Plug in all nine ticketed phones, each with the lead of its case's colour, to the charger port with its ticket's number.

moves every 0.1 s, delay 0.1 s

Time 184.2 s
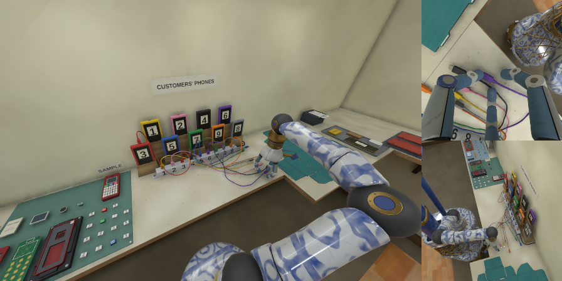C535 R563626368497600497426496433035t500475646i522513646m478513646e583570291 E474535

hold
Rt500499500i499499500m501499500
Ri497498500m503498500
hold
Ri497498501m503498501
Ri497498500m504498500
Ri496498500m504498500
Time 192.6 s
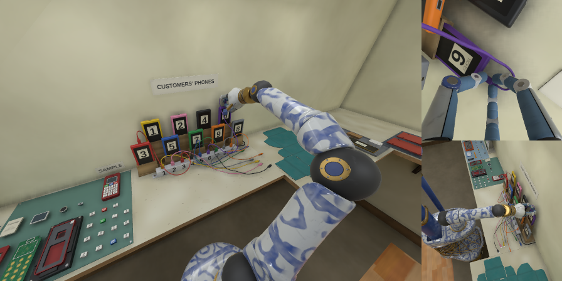C535 R518563427461542582478409536011t500483645i507506646m489509645e559551298 E474535

hold
hold
hold
hold
hold
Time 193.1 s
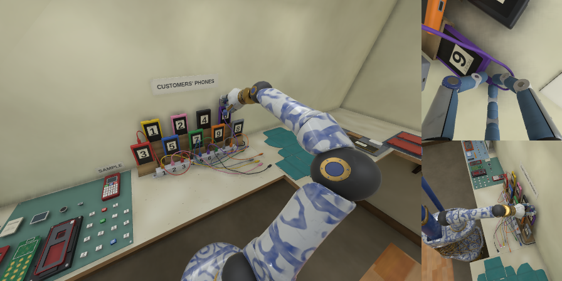C535 R518563427461542582478409536011t500483645i507506646m489509645e559551298 E474535

hold
hold
hold
hold
hold
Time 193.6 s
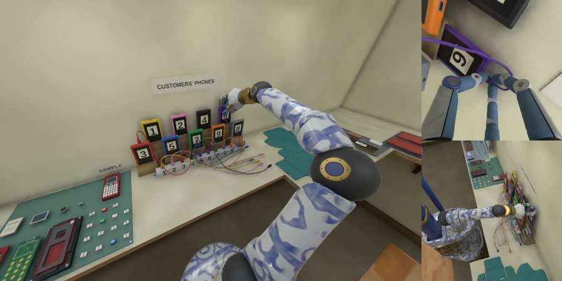C535 R518563427461542582478409537010t500483645i507505646m489508645e559551298 E474535

R501506501
R501508501498500499500
R501508502492500496500
R501506503486500493500
R500505503482500492500
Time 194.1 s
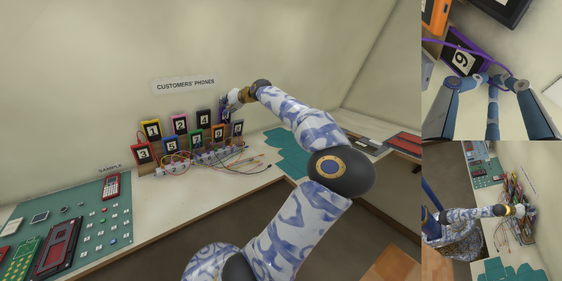C535 R518564427462548579476413542011t500485644i507507647m488511646e558551299 E474535

R501504503481500491500
R501504503481500491500i480487486m517487489
R500505503482501491500
R500507502488501494500i480488487
hold
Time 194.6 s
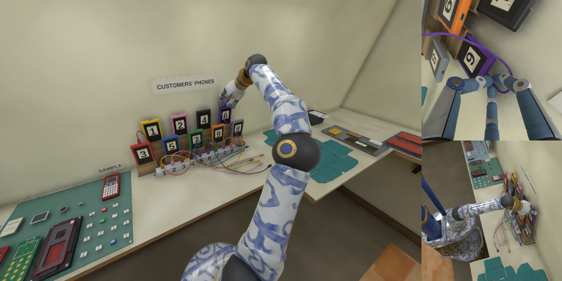C535 R518563427471574561465432565003t500493640i506504646m488507645e547553315 E474535

hold
Rm518489490
R500501501500500500500
hold
Rt500501500
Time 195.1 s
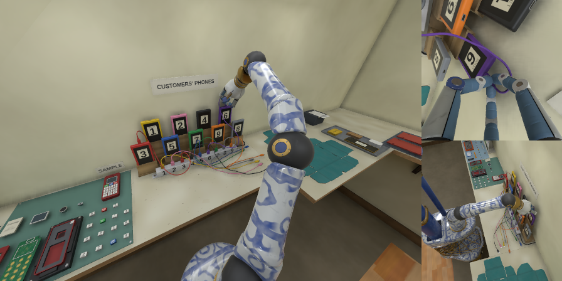C535 R518562426472574561465433565001t500493640i506502646m488504645e545554317 E474535

Rm519492490
Ri481490487
R500503501i482491488m518493490
R500502501t500495502i492497494m510497495
R500501501t500487504i507505499m498504499
Rt500483505i516510501m491509501
R500500500t500487504i517511501m489509501
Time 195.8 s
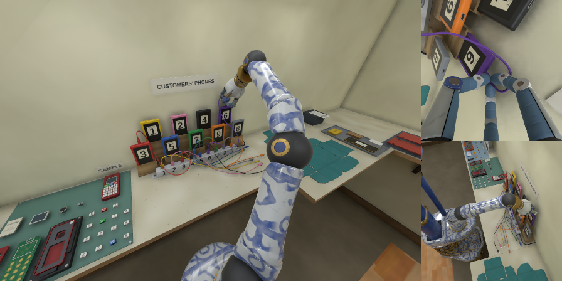C535 R518562427472574560465433566009t500485643i508504645m487505645e544554318 E474535

R501498498i516510502m491507502
R502496497i509506501m496503501
R503493494i502501501m499500501
R505490489500498499500i498499500
R511490480502493495500
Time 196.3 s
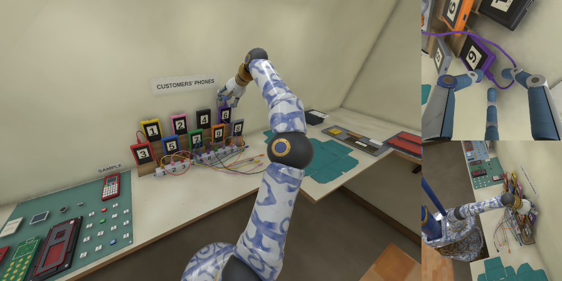C535 R519560425472575560464434566036t500475646i524514647m478513647e544554317 E474535

R520494471505488490500
R529500463507482485500
R535508459508478483500
R538515460508477482500
R538520463507477481500
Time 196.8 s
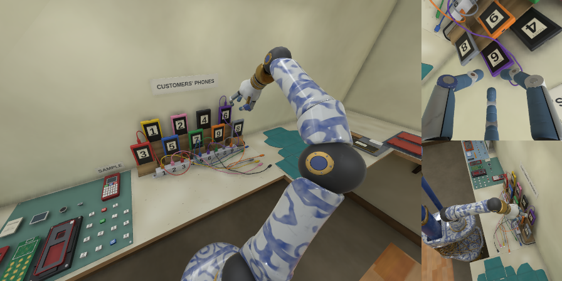C535 R532560408472574561434439544034t500475646i522513647m478512647e553549299 E474535

R538525466505476480500
R536528469502476481500
R534530472497477481500
R532531475493477481500
R530532479491477481500
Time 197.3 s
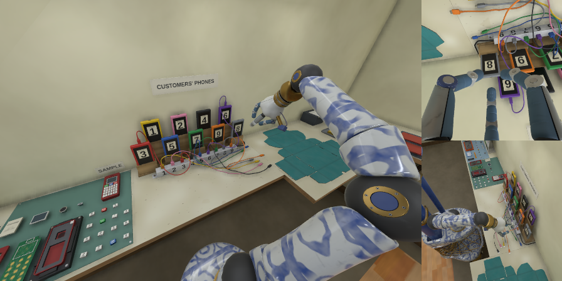C535 R551574391474581552406466507034t500475646i522513646m478512647e567553283 E474535

R529534481490477482500
R526535483488476483500
R524537485486476484500
R522539487486476485500
R520542489485476487500
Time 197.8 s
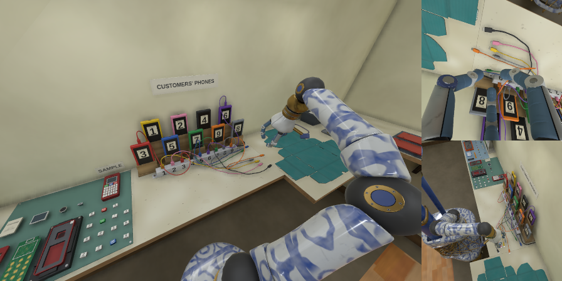C535 R565592381484595525405492470034t500475646i522513646m478512647e573559287 E474535

R516546493484475489500
R512546497485477491500
R506539500488482493500
R502529501492488495500
R500515501496494498500
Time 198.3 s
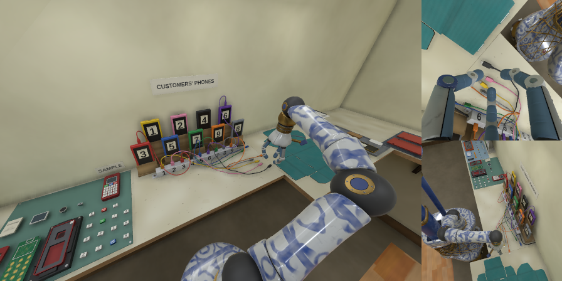C535 R572614377496600497423495437034t500475646i522513646m478512647e578566298 E474535

R500504500
hold
hold
R500507500
R500515500501499500500
R500519501
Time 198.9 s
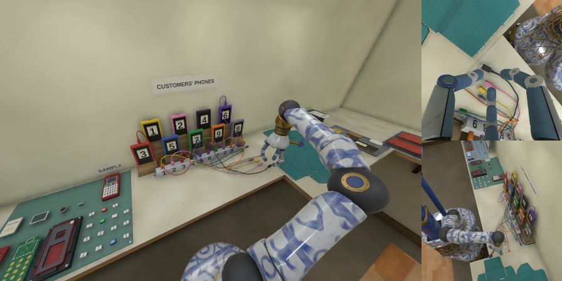C535 R572618377497600495425494435034t500475646i522513646m478512647e578568301 E474535

R500518500501499500500
R499513500
R500508500
R500504500
hold
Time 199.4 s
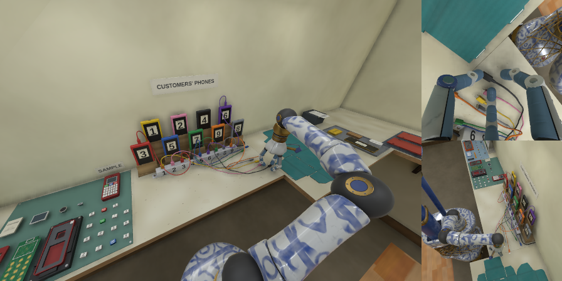C535 R572625378497600496426495433034t500475646i522513646m478512647e581570300 E474535

hold
hold
Rt500499500i498499500m503499499
Ri496498500m505497499
Ri496498500
Rt500499501i496498500m504498500
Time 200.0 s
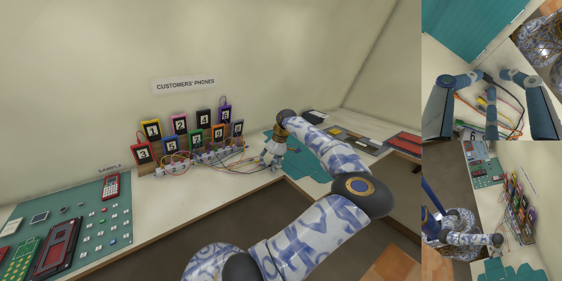C535 R572626378497600496426495433031t500475646i520512647m481511646e581570299 E474535

Ri496497500m504498501
Rt500499501i496497500
Ri496497500m504498500
Ri496498500m505497499
Rt500499500i496498500m505497499
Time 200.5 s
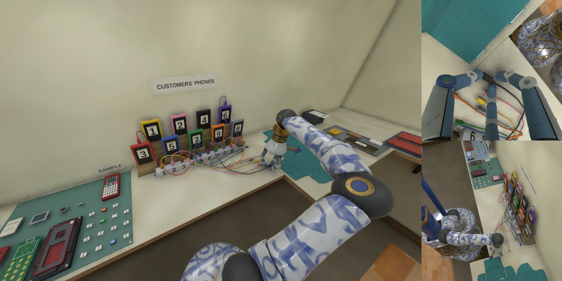C535 R572626378497600496426495433023t500474646i514508647m486508647e581570299 E474535

Ri495498500m505498500
Ri495497500m500501500
Ri495497500m499500500
R500501500i499499499m501499499
R500501500500500500500t500505498i493496495m509494495
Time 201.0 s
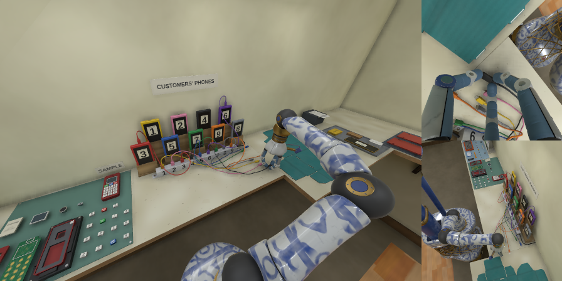C535 R572626377497600496426495433018t500473646i509506647m488507647e581570299 E474535

Rt500511496i487492491m517491491
Rt500515494i482489487m520488487
hold
hold
hold
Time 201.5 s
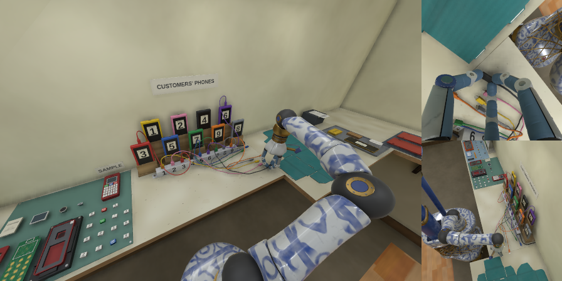C535 R572626377497600496426495433014t500474646i508504645m491505645e581570299 E474535

R500500501m517490489
R500499500
R501499500t500510496i484492489
R501497500
R500494500
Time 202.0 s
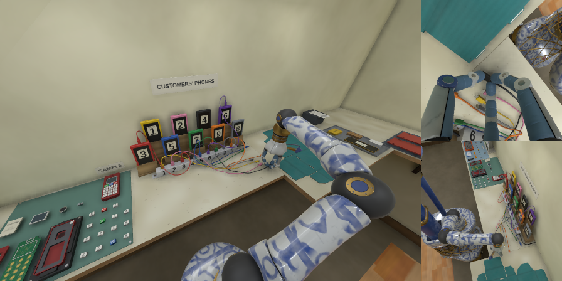C535 R572625377497600496426495433010t500478645i508502645m492503645e581570299 E474535

R499490500
R500488500
R500488500
R500492500
hold
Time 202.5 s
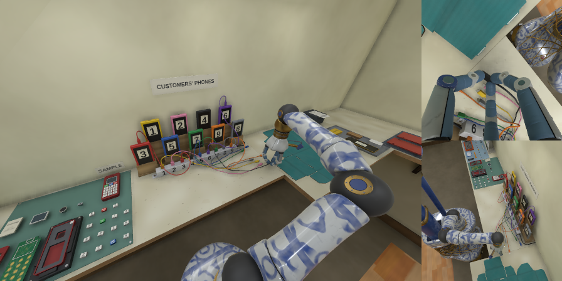C535 R572620377497600496426495433010t500478645i508502645m492502645e579569300 E474535

hold
hold
R498483499503506502500
R495466497506513503500
R487454498509519505500
R479449501511523508500
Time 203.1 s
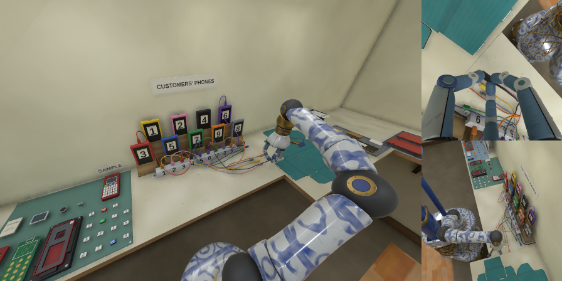C535 R571613377495600501420496440010t500478645i508502645m492502645e578566297 E474535

R471448504511526510500
R465452506510526512500e480478484
R461456509510525513500
R459459511510525514500
R458462512509524516500
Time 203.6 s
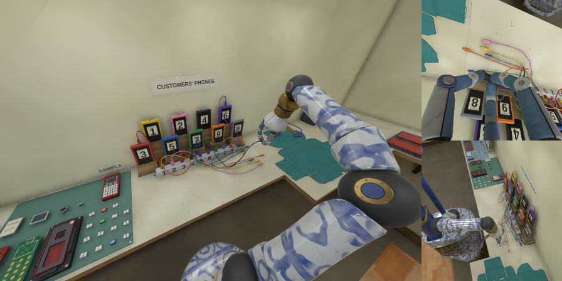C535 R555588380483595525403489479010t500478645i508502645m492502645e569555288 E474535

R457465513508523517500
R455467515508523518500
R454469516508522519500
R453472517507522520500
R454474518506521521500
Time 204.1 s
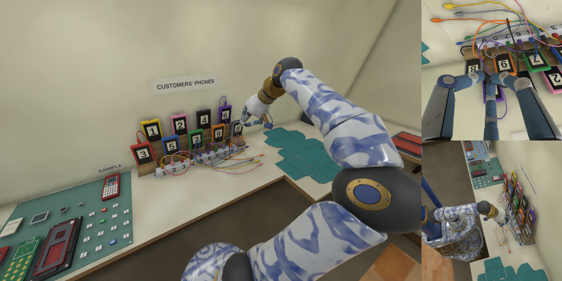C535 R532570388472583548409461516010t500478645i508502645m492502645e558547283 E474535

R454478520506519522500
R455481521506519523500
R456484522506518524500
R455488524506517525500
R459495527505515525500
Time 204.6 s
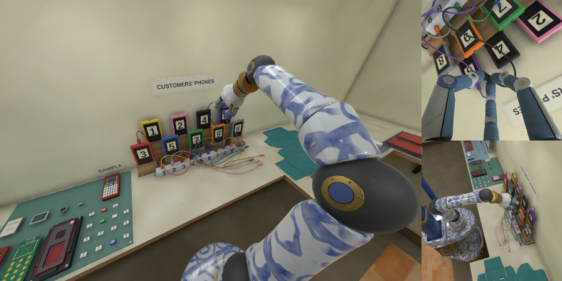C535 R508558399464565567442428538010t500478645i508502645m492502645e546542281 E474535

R464501529505513525500
R473507526504510521500
R484510519503507515500
R493507510502504508500
R498503504
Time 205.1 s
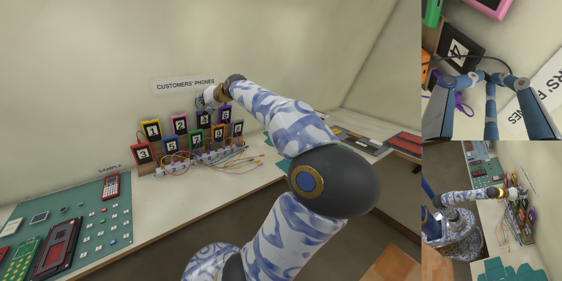C535 R491558412458545579482411541010t500478645i508502645m492502645e538540285 E474535

hold
hold
R501502500
R501505500501500499500
R500505500
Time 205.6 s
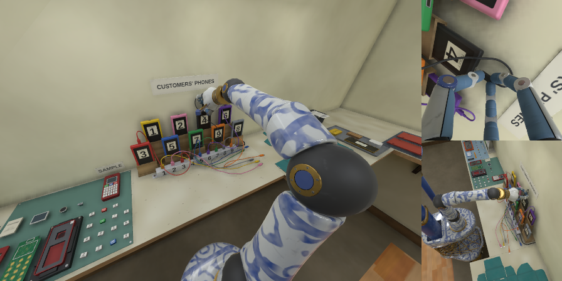C535 R491559413458543580484410540010t500478645i508502645m492502645e538540285 E474535

R500504500501500499500
R500503500
R500502501
R500503501t500511495i483493489m517492489
R500505501
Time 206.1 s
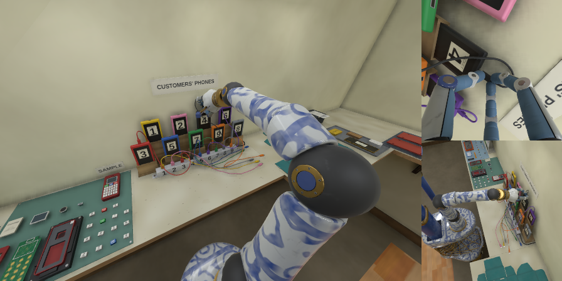C535 R490561414459542581483409539010t500478645i508502645m492503645e539540285 E474535

R500507501
R500509501
R500509500
Rt500508497i482489489
hold
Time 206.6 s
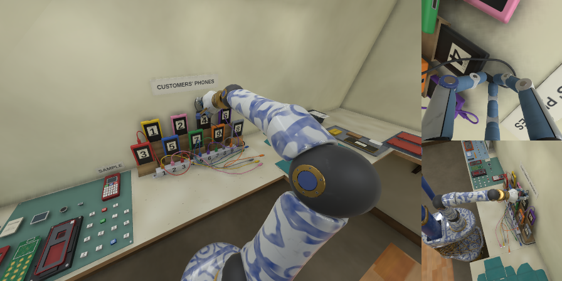C535 R490562414459541581484409538011t500482643i508507645m492508646e539540285 E474535

Ri482487488
Rm518486487
R500505501t500507497i481486487
R500499501
R500494501
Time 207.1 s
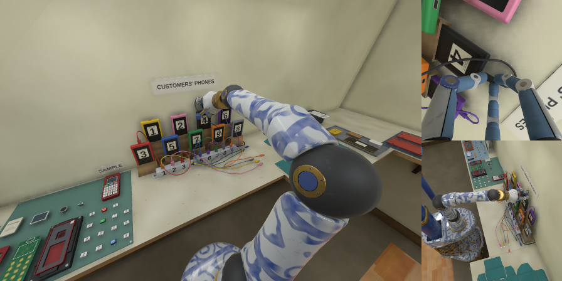C535 R490562414459542581484409538011t500483643i508508646m492508646e539540285 E474535

R500494501
Rt500511495m518489488
hold
hold
R500499499504500501500
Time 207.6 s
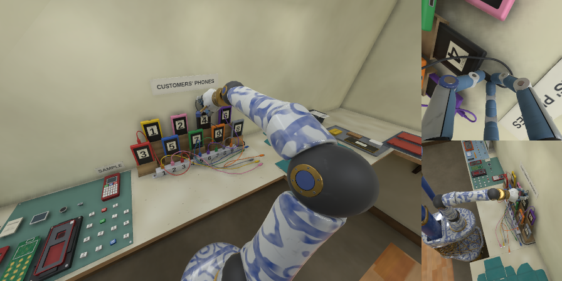C535 R491560414459542581483409539010t500478646i508502645m492503645e538540285 E474535

R500499498507500502500
R501500497506500502500
R500502499
R499503501
R499503501
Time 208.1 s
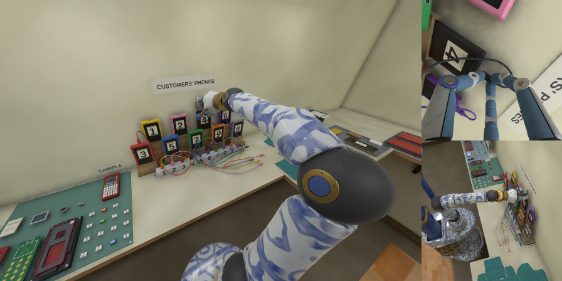C535 R490560413458535584485407532010t500478646i508502645m492502645e542541283 E474535

R499503501
R499503501
R500506500
R500508499
R500507500
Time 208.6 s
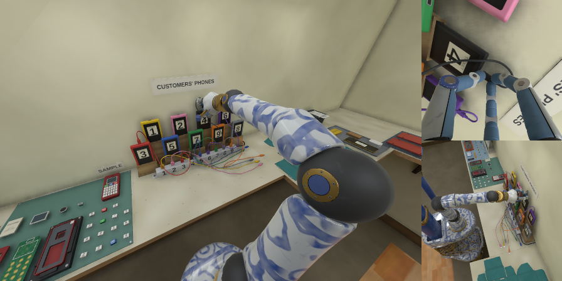C535 R490562413458535584485406532009t500479645i507504645m492504646e542541284 E474535

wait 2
R499504500
hold
R499506500
R499508500498499499500
R499508501492499496500
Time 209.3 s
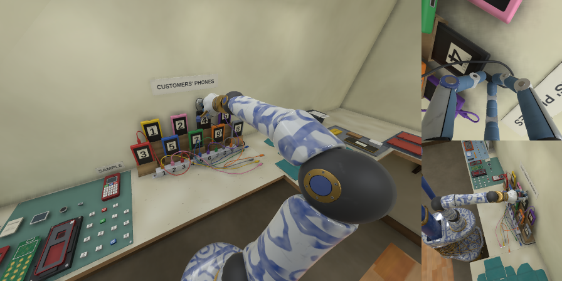C535 R491563413458535584486406532009t500481645i508505646m492505646e542541284 E474535

R499507502486500493500
R498505502482500491500
R499503500481500491500
R499502500481500491500i481486487m519486487
R499503501482500491500m520487487
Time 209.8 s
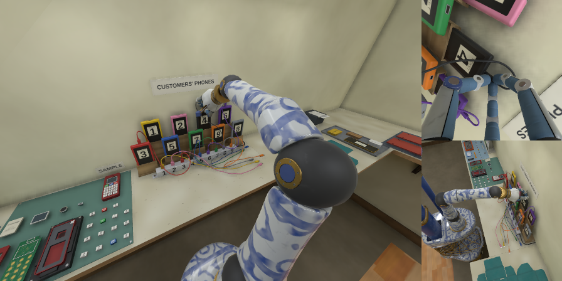C535 R491563413462556574476417551004t500490640i507506646m492507646e533540289 E474535

R499506502488500494500t500500501
hold
Ri481489488
Rt500501500
R500501501500500500500i480489487m521488487
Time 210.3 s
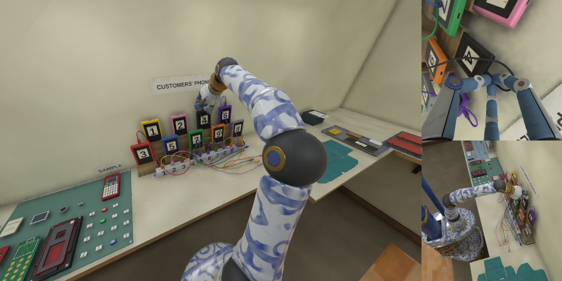C535 R491562413467569564470428562003t500490641i507504646m492505646e533542298 E474535

hold
Rt500501499
Rt500502499
Ri479491487
hold
hold
Rm521491487
hold
Rm522491487
hold
hold
hold
hold
hold
Rt500503499
hold
Rm522490486
Ri478491486
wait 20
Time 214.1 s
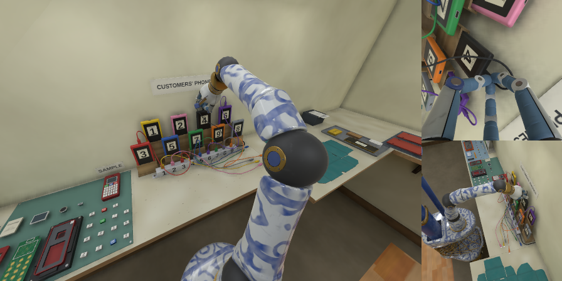C535 R491562413467569565470427562000t500491641i507501646m492502647e533542298 E474535

hold
R499502501t500502499i480492487m520491487
R499500501t500495502i492499494m508498494
Rt500488504i508508499m493507499
R500500500t500485504i514512500m487512500
R501498498t500489503i515513501m485512501
R502496497i511508502m489508502
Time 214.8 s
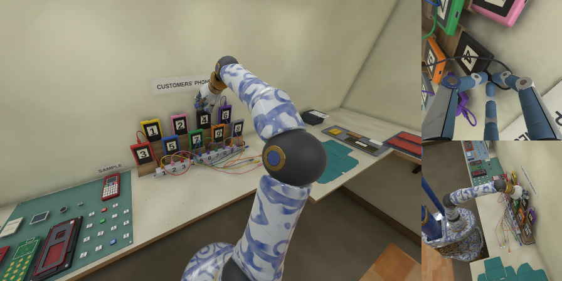C535 R491562413467569564470428562015t500481645i512506645m488506645e533542298 E474535

R503494494t500498501i504503501m496503501
R505492491500499499500
R510491484499495495500m501499500
R517492478498491490500
R528497473497486485500
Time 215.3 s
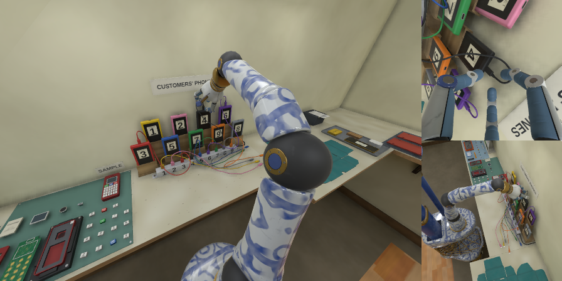C535 R493558409467570563467429562035t500475647i522513647m478513647e533541295 E474535

R536503471496482481500e504498488
R542510472496479481500
R543515474495478481500
R545520478495477482500
R544524480494476483500
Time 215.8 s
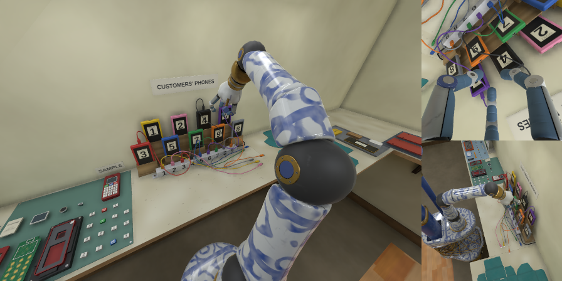C535 R511561395473583549430448549034t500475647i522513647m479512647e536540289 E474535

R544527482494476484500
R544530484493476484500
R543532486493476485500
R542534488493476487500e522510506
R541537489492475488500e522511507
